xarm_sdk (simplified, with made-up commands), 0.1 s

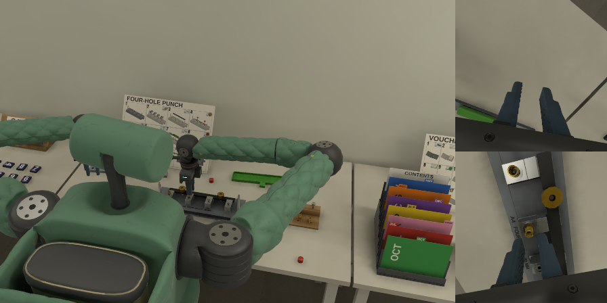R 665 25 103, 0 -1 -100, 100 0 0, 20. L 603 394 171, 0 -1 -100, -34 94 -1, 26. Base. Camera -670 -395 1296, 79 16 -59, 21 -98 2
right.set_servo_cartesian([665.1, 24.7, 102.6, -179.8, 0.8, 90.2])
right.set_gripper_position(153)
left.set_servo_cartesian([603.1, 393.6, 171.5, -179.7, 0.0, -160.1])
left.set_gripper_position(197)
base.move(0.0, 0.0, 0.0)

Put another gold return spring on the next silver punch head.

right.set_servo_cartesian([668.2, -11.6, 129.4, -179.8, 0.9, 94.5])
right.set_gripper_position(179)
left.set_servo_cartesian([602.9, 393.6, 171.6, -179.6, 0.0, -160.1])
